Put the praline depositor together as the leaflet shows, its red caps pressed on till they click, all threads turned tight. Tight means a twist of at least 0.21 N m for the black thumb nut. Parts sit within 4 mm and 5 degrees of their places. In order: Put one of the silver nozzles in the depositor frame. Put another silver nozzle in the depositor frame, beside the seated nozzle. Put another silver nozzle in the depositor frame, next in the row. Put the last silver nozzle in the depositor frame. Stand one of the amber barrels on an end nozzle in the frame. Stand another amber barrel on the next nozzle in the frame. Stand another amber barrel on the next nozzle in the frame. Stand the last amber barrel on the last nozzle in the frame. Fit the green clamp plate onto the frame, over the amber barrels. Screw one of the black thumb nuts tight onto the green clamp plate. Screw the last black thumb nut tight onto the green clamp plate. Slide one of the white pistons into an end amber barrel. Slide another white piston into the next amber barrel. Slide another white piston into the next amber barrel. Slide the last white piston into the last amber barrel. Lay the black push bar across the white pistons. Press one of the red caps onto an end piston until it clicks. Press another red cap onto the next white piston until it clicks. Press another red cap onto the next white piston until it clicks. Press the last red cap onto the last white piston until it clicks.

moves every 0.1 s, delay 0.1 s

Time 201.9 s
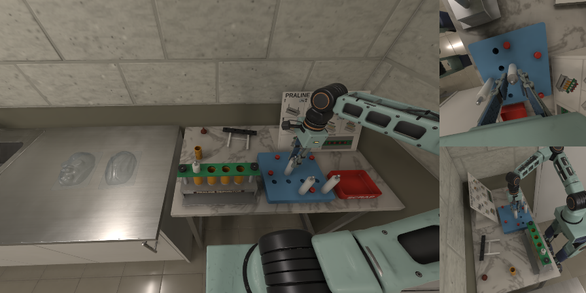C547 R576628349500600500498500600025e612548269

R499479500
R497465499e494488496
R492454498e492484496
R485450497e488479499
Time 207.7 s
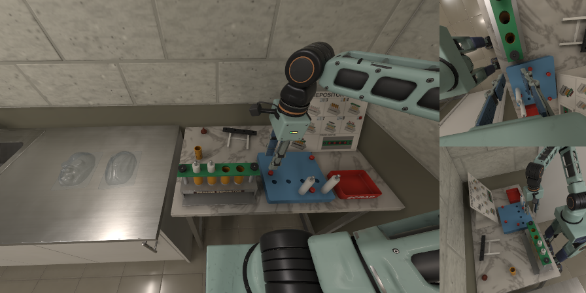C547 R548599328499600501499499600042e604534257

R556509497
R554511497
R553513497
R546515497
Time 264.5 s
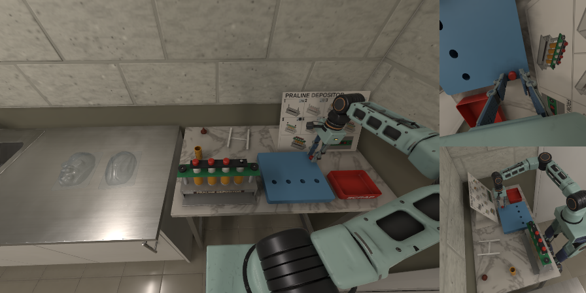C547 R612647370500600500498500600034e616566283

hold
R500500500500500500480
hold
hold
hold
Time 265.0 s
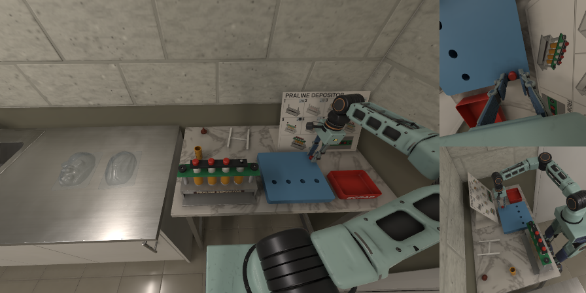C547 R612647370500600500498500600022e616566283

hold
hold
R498494499e500500499
R495482498500500500490e499494497
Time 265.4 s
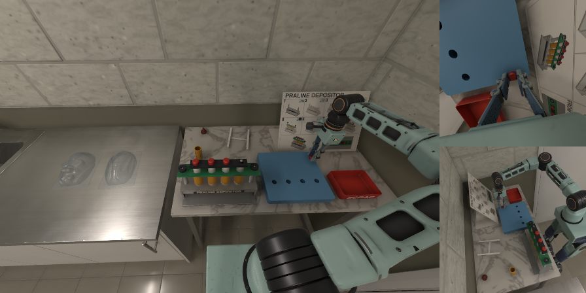C547 R612646370500600500498500600021e616566283

R486473494e498487494
R472470488
R462471484
R459472483
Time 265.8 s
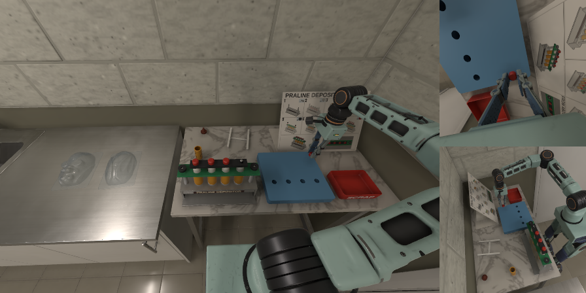C547 R603635366500600501498499600021e614558279

R459474483e494481493
R458475483e494484494
R457476482e492482496
R457477483e491482497
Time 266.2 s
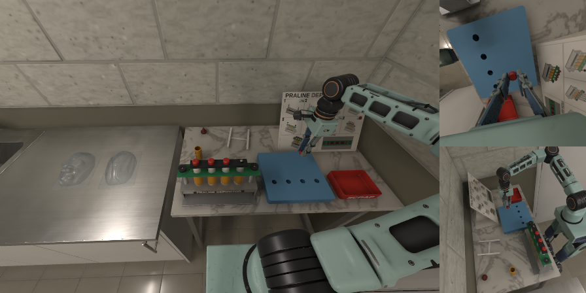C547 R584623359501600501498499600021e611549275

R456477483e491482498
R456477482e490482499
R455477482e489482500
R456478482e488483502
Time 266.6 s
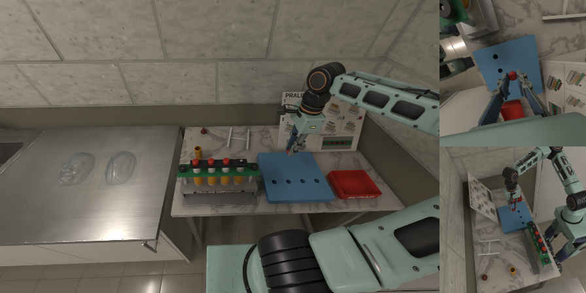C547 R565613351501600501498499600021e607540274

R456478483e487483503
R456478482e485482505
R455479482e484482506
R455480482e483482507
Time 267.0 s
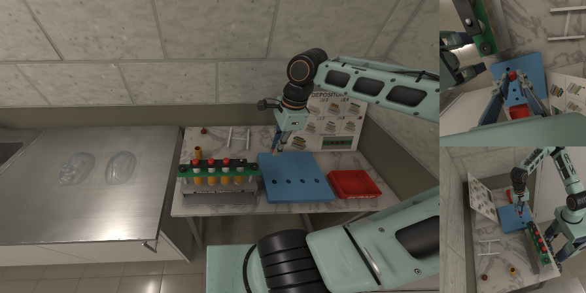C547 R546603344500600501498499600021e600532276

R456481483e483484508
R456482483
R460488484
R466495487
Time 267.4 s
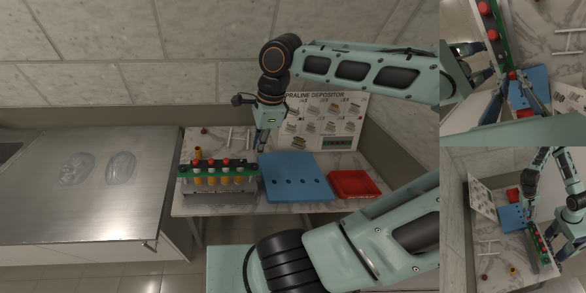C547 R527595336500600501498499600021e592524279

R477503491
R490510496
R499510499
R500505500
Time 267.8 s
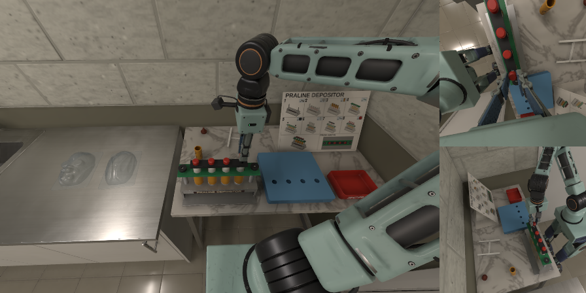C547 R518597333500600500498500600021e589523281

R500501500
hold
hold
R500503501
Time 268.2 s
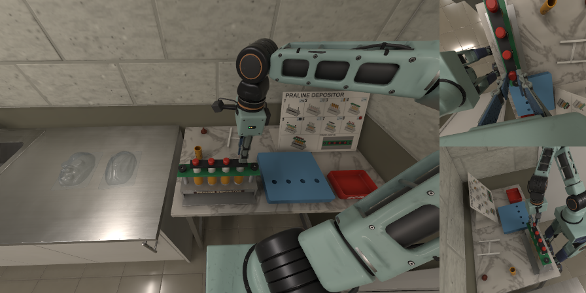C547 R518598333500600500498500600021e589523281

R500505500
R500507500
R500507500
R500507500
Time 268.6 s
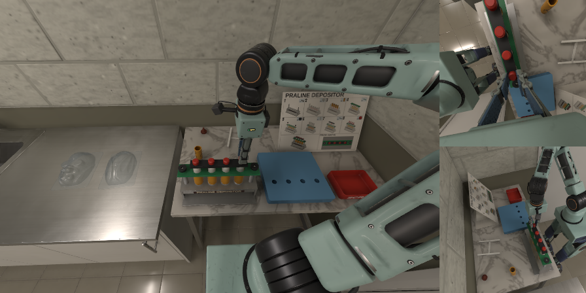C547 R518601333500600500498500600021e589523281

R500507500
R500507500
R500508500
R500511500
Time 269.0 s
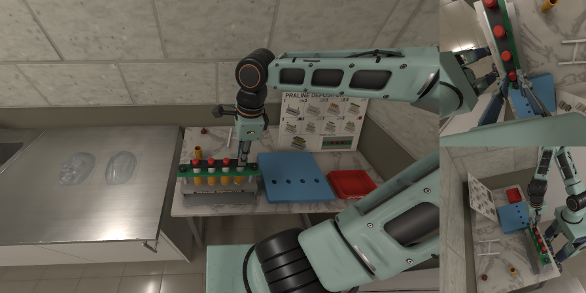C547 R518602333499600501498499600021e589523282

R500513500
hold
R501510500
hold
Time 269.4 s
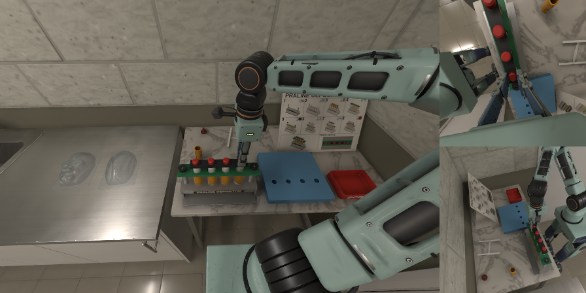C547 R518604333499600501498499600021e589523283

hold
R501503500
R501498500
R500497499
R500498499500500500513
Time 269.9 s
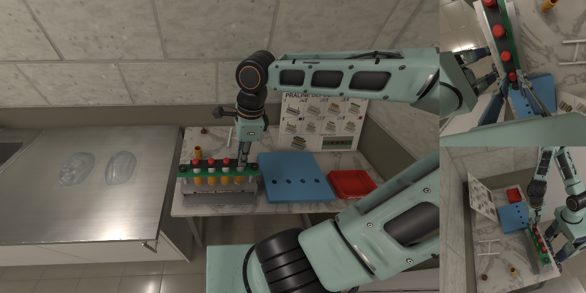C547 R518603333499600500498500600021e589523282

hold
hold
hold
R500497500
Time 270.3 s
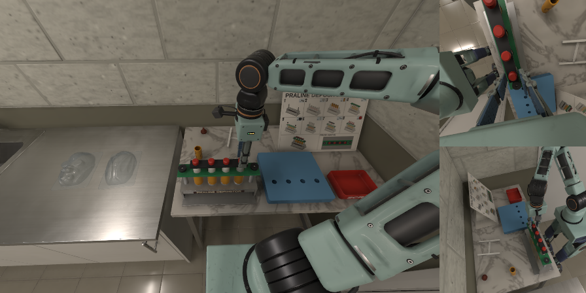C547 R518603333499600500498500600034e590523282

R500486501
R502474504500500500536
R508465511
R515462518
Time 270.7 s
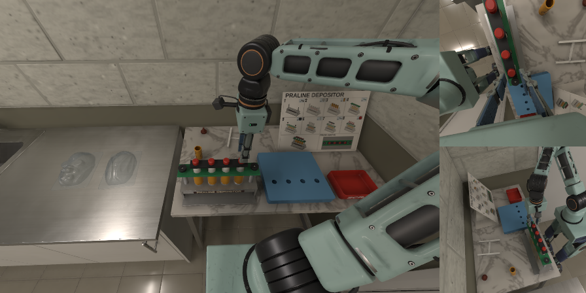C547 R520592335499600500498500600046e589523281

R518468523
R517476523
R513484518
R509490512
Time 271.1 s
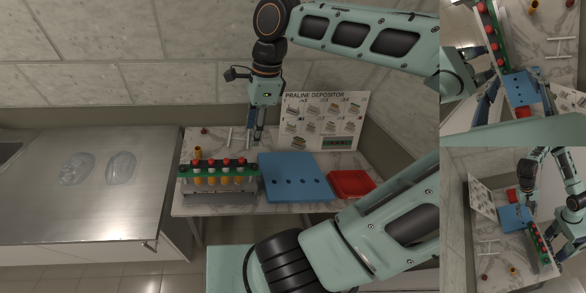C547 R527581344499600500498500600070e589523282

R505495506
R502499502500500499500
hold
hold
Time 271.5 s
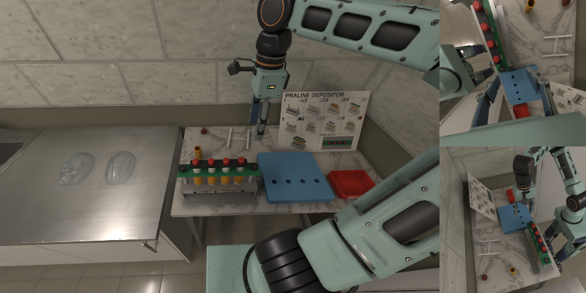C547 R528580346500600500498500600070e588522283

R500500500
hold
hold
hold
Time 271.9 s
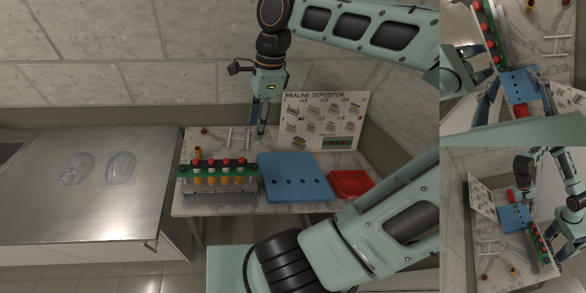C547 R528580346500600500498500600070e588522283

hold
hold
hold
hold
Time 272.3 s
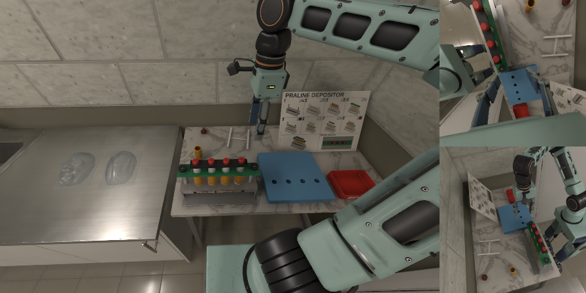C547 R528580346500600500498500600070e588522283

done
